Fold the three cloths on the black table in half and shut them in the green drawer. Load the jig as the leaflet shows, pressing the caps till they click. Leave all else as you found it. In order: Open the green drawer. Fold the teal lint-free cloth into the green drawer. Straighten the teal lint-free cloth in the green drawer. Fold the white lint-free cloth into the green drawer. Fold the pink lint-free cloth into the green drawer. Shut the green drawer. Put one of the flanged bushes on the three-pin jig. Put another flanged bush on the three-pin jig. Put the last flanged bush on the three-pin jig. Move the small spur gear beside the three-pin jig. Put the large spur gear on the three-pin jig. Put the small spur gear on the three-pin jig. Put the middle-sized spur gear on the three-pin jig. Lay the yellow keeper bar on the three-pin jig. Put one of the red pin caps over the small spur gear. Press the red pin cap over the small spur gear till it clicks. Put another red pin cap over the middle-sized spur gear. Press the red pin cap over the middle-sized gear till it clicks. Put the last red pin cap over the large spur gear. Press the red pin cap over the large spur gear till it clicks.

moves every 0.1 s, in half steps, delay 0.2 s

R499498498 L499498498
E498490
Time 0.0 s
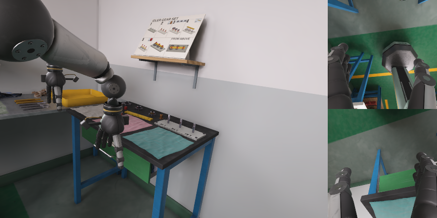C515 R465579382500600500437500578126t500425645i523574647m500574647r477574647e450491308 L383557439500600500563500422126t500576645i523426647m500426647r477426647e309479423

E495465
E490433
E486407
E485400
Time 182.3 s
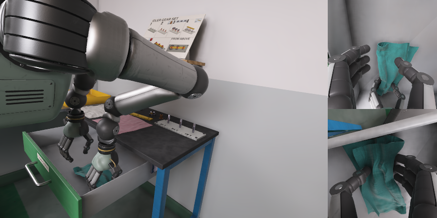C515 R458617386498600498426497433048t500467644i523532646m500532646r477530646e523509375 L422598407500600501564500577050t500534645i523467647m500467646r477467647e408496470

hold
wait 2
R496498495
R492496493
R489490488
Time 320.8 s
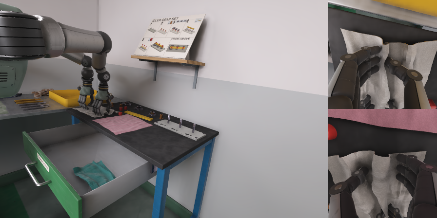C515 R410585516500600499448499415056t500462645i523536647m500536647r477536646e428484448 L375586537500600499552501585006t500511644i523487646m500488646r477487646e316482505

hold
hold
Ri500503500
R500502496
hold
R500504496t500501499
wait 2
R500502496
hold
Rm500501500
R501504497
Rt500500501r500501500
R500502496t500499501
hold
R500504496
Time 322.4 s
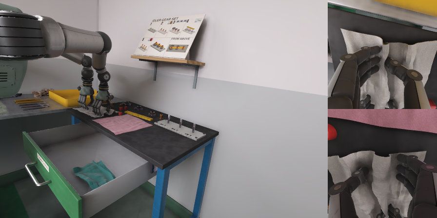C515 R410585516500600498448499415055t500463644i523536646m500536646r477536646e428484448 L375586537500600499552501585006t500511644i523487646m500488646r477487646e316482505

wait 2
R500502496
hold
Rt500498500i500501500
R501504497t500498501
hold
Ri500501501
R500502496
hold
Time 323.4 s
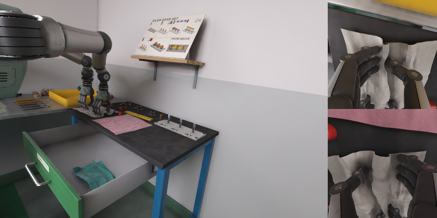C515 R410585516500600499448499415055t500463645i523537647m500536646r477536646e428484448 L375586537500600499552501585006t500511644i523487646m500488646r477487646e316482505

Rt500497500i500501500
R501504497
hold
hold
R501502497
hold
hold
hold
R501504497
hold
R501502497
hold
hold
Rt500497500
R501504497
hold
R501502497
hold
hold
hold
R501504497
hold
R501502497
hold
hold
Rt500497501
hold
R501504497
hold
R501502497
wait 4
R501504497
hold
R501502497
hold
hold
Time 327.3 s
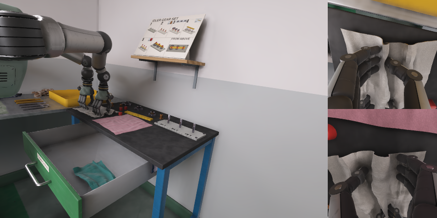C515 R410585515500600499448499415057t500462645i523536647m500536646r477536646e428484448 L375586537499600499552501585006t500511644i523487646m500488646r477487646e316482505

hold
hold
Ri500500501
R501504497
Rt500498500
R501502497
Ri500501500
hold
hold
R501504497
hold
R501502497
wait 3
R501504497i500501499
hold
R501502497
Rr500499500
Ri500500501m500499500
Ri500499501
hold
R501504497
hold
R501502497
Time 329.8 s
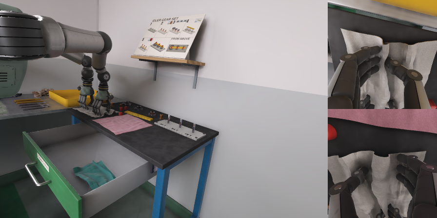C515 R410585515500600499448499415057t500462645i523536647m500536647r477536646e428484448 L375586537499600499552501585006t500511644i523487646m500488646r477487646e316482505

hold
Rt500499500
hold
hold
hold
R501504497
Ri500499500
R501502497
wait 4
R501504497t500500501
hold
R501502497
hold
hold
Rt500497500i500501500m500502500r500502500
hold
hold
Rt500496500i500501500
Rt500501500i500498500m500498500r500498500
Rt500505500i500494500m500494500r500494500
Rt500509500i500491500m500491500r500491500
Rt500512500i500488500m500489500r500489500
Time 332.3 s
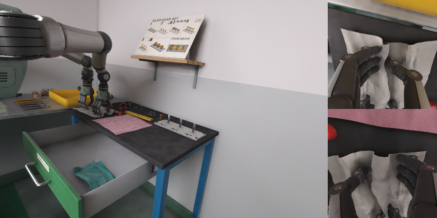C515 R410585515500600499448499415057t500462645i523536647m500537647r477537646e428484448 L375586537499600499552501585006t500511644i523487646m500488646r477487646e316482505

R500502496t500512500i500488500m500488500r500488500
Rt500513500i500488500m500488500r500488500
Rt500513500i500489500m500490500r500490500
R500502496t500509498i500495499m500497499r500497499
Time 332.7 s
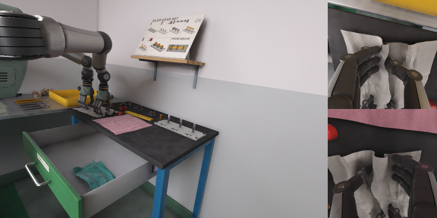C515 R410585516500600499448499415037t500470645i523526647m500525647r477525647e428484448 L375586537499600499552501585006t500511644i523487646m500488646r477487646e316482505

Rt500520493i500489497m500491497r500491497
Rt500529486i500484494m500485495r500485495
Rt500526487i500484494m500485495r500485495
Rt500517492i500488496m500489497
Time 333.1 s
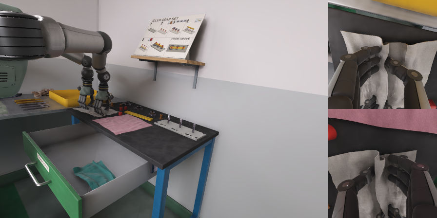C515 R410585515500600499448499415014t500484643i523518646m500516645r477516645e428484448 L375586537499600499552501585006t500511644i523487646m500488646r477487646e316482505

Rt500506498i500496500m500492498r500496500
Rt500500502i500501503m500494499r500501502
Rt500496503i500504503m500495499r500503503
R499500498t500495504m500496500
Rt500494504i500503502r500503502
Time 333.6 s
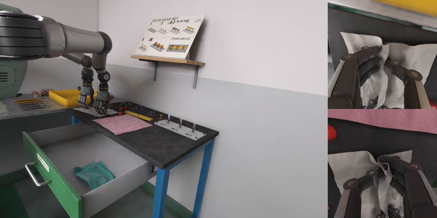C515 R410586515500600499448499415000t500497638i523505643m500512645r477505643e428484448 L375586537499600499552501585006t500511644i523487646m500488646r477487646e316482505

Rt500495503i500503501m500498500
R501500497t500496502i500502501r500502501
Rt500497502
Rt500497502i500501501r500502501
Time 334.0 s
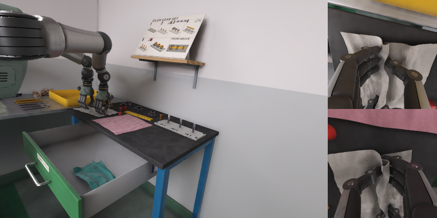C515 R410586515500600498448499415002t500491642i523508645m500510646r477508645e428484448 L375586537499600499552501585006t500511644i523487646m500488646r477487646e316482505

Rt500497501
Ri500501501m500500501
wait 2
Lt500502501
Rt500503499i500499500m500498499r500499500 Lt500499500i500502500m500501500r500502500
Rt500508498i500497499m500496499r500497499 Lt500494498i500504499m500504499r500504499
Rt500511496i500495498m500494498r500495498 Lt500490496i500506498m500506498r500506498
Rm500494498r500495498 Li500506498r500506498
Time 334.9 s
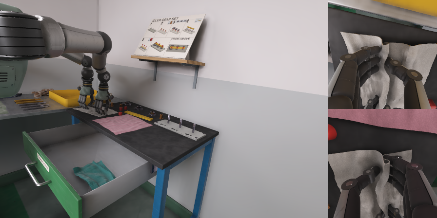C515 R410585515500600499448499415006t500487644i523509646m500510646r477510646e428484448 L375586537500600499552501585005t500511644i523487646m500488646r477487646e316482505

Rt500508497i500496499m500494498r500496499 Li500505499m500505499
Lt500493497
Ri500498500m500493498r500498500 Lr500502500
Lt500493497i500502499m500507498
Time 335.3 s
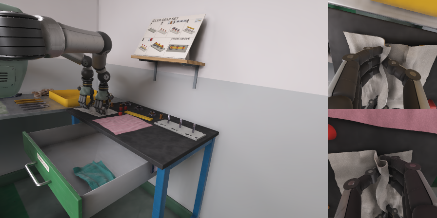C515 R410586515500600498448499415000t500492643i523505644m500510646r477505644e428484448 L374586537499600499552501585000t500507643i523493645m500489646r477493644e316482505

Rt500508497i500498500m500492498 Li500502499r500502500
Rt500508496r500498499
Lt500492497
Rt500509496 Li500502500
hold
R500498496r500498500 L501496497m500508498
R500494496 L501492497t500492496i500502499r500502499
R499486498i500499499m500491497 L501486497
R499478498 L501478497t500492496i500502499m500509497
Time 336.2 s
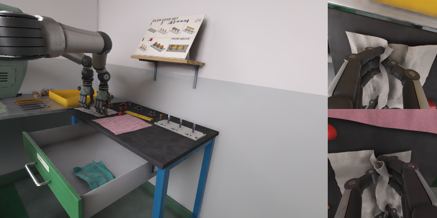C515 R410585515500600499448499415000t500492643i523503645m500510647r477503644e428484448 L375586537499600499552501585000t500506643i523495645m500489647r477495645e316482505

R500472496i500498499m500490497r500498499 L500472496
R500470496i500499500 L500470496r500501500
R500470496 L501470497
R500472496t500509496 L501470497
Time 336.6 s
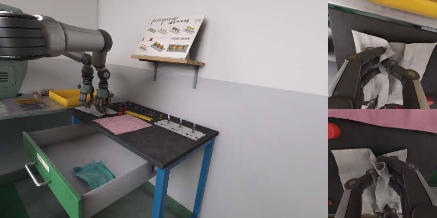C515 R410581516500600499448499415000t500493643i523502644m500510647r477502645e429481448 L375582537500600499552501585000t500506643i523496644m500489647r477496644e315479505

R500470496 L500472496
R499470494500502500500 L500470496500502500500
R498472492500504500500i500499500 L502470495
R498470492m500489496 L501470493500504500500
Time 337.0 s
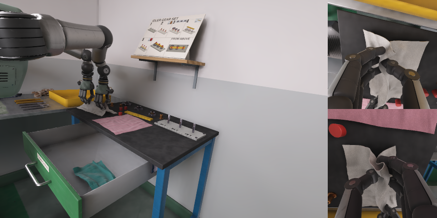C515 R410575515500600499448499415000t500493643i523502644m500511648r477501644e429477447 L375576537500600499553501585000t500506643i523497644m500489647r477496644e314476504

R500470491502504499500 L501470493
R499472489 L499470494502502499500
R499472487500504500500 L500470491502504499500
R496470486 L500470491
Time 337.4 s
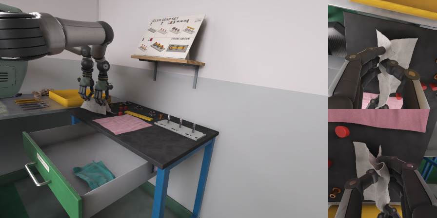C515 R409569514500600499445499416000t500493643i523501644m500511648r477501644e431473446 L375569536500600499554501584000t500506643i523497644m500489647r477496644e314472503

R496472486500502500500 L500470491501504502500
R498472486500504500500 L499472489
R499472483 L499470489500502500500
R498472481503502501500 L499472489500502500500e503476492
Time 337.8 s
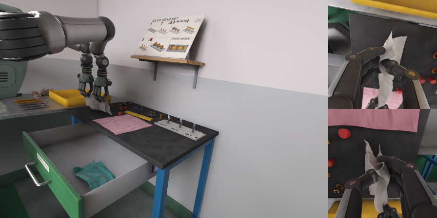C515 R409563512500600499444500417000t500493643i523501644m500511648r477501644e433469444 L375563535500600500557500582000t500506643i523497644m500489647r477496644e312469503

R496474482502504499500 L499474489500504500500e507472490
R497476484 L501474488e505476491
R499482487500502500500 L499480489500502500500e504484494
R498486492 L499486494
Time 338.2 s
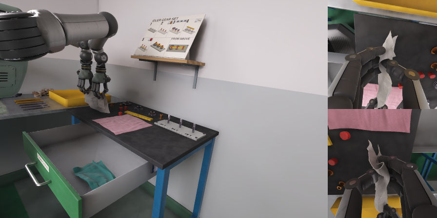C515 R408557509500600500441500419000t500493643i523501644m500511648r477501644e436465442 L375557533500600500558500581000t500506643i523497644m500489647r477496644e311464501

R499492494 L500490496
hold
hold
hold
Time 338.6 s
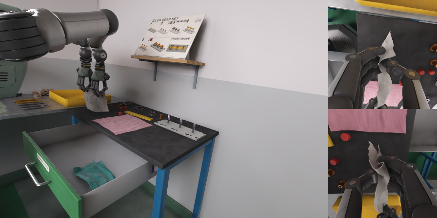C515 R407555508500600500441500419000t500493643i523501644m500511648r477501644e437463441 L375554532500600500559500581000t500506643i523497644m500489647r477496644e311461500

hold
hold
hold
hold
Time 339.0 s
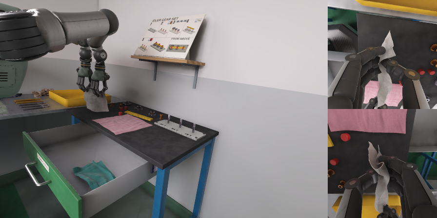C515 R408555508500600500441500419000t500493643i523501644m500511648r477501644e437463441 L375554532500600500559500581000t500506643i523497644m500489647r477496644e311461500

hold
hold
hold
hold
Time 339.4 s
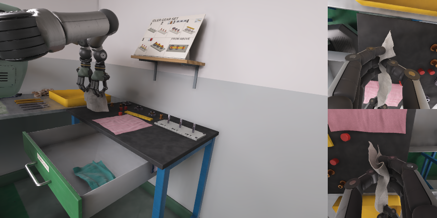C515 R408555508500600500441500419000t500493643i523501644m500511648r477501644e437463441 L375554532500600500559500581000t500506643i523497644m500489647r477496644e311461500

hold
R500496487 L501496488
R502492475500502500500 L503494477500502500500
R503490463e521482484 L504490465
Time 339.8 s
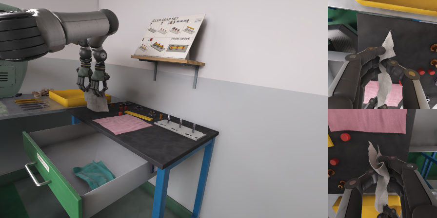C515 R408555508500600500441500419000t500493643i523501644m500511648r477501644e437463441 L375554532500600500559500581000t500506643i523497644m500489647r477496644e311461500

R504490452498502501500e524472476 L505488454501502502500
R505488443e531476472 L505490443499502503500
R505488438499502503500e539486471 L506490440e503484492
R505490438497502503500 L506490440498502501500e506474489
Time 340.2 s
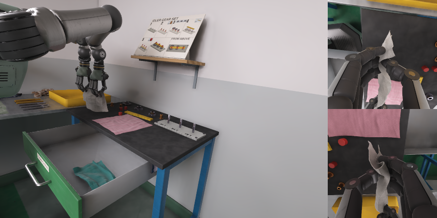C515 R408553501500600500440500420000t500493643i523501644m500511648r477501644e442459437 L375553525500600500560500580000t500506643i523497644m500489647r477496644e309459500

R504492437 L505494438e507480490
R503492439498502501500 L505496438498502501500e505492496
R503494439 L504496441498502501500
R503496439498502501500 L504496441498502501500
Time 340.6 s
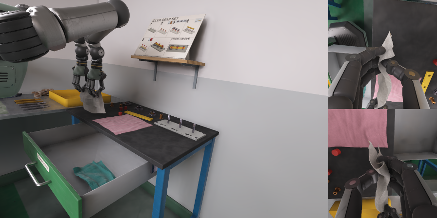C515 R409551487498600499439498421000t500493643i523501644m500511648r477501644e451456430 L377551512499600499561502579000t500506643i523497644m500489647r477496644e309455498

R503496439496502502500 L504496441497502503500
R503498439496502502500 L504498441
R503498439498502501500 L504498441498502501500
R501498440498502501500 L504500441498502501500
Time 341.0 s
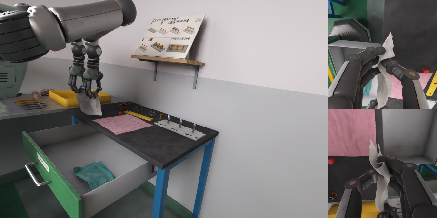C515 R409550474498600497438497422000t500493643i523501644m500511648r477501644e458455424 L378551499497600497563504578000t500506643i523497644m500489647r477496644e310454497

R502500442497502503500 L504500441496502502500
R505502438495502504500 L503504439495502503500
R506506438e526502470 L505508438495500504500
R506510436495500503500 L506512436497500503500
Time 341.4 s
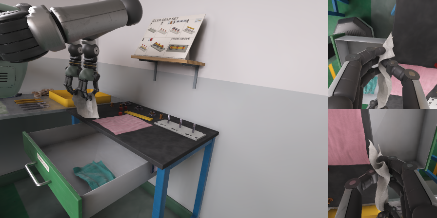C515 R410550461496600496436495423000t500493643i523501644m500511648r477501644e465456417 L379551486496600496564505577000t500506643i523497644m500489647r477496644e312454497

R506512436495500504500 L506514436496500502500e531504497
R504516437495500504500 L505518438495500503500
R504520437495500503500 L505522438495500504500
R503524439495500503500 L501526440495500504500
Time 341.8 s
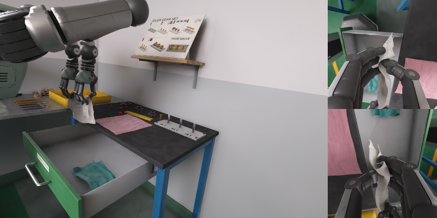C515 R411552449494600493436491424000t500493643i523501644m500511648r477501644e472457410 L380553474494600494564509577000t500506643i523497644m500489647r477496644e318455496

R502526442495500504500 L499526445495500503500
R499528445495500504500 L496528449495500503500
R495528452495500503500 L494528454496500502500
R490528459495500503500 L488528459497500503500
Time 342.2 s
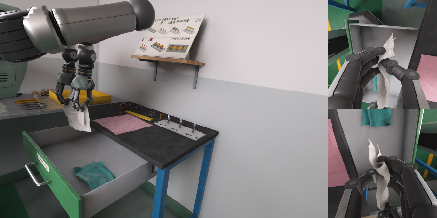C515 R412558434491599490437486424000t500493643i523501644m500511648r477501644e477462405 L381559460491599489563514576000t500506643i523497644m500489647r477496644e326459496

R485530463495500504500e503520503 L484530465495500504500
R480536465r500499500 L480538467495500503500
R479540468497500503500e503544516 L477542469496500502500
R478544471495500504500e512588516 L478544471496500502500r500501500
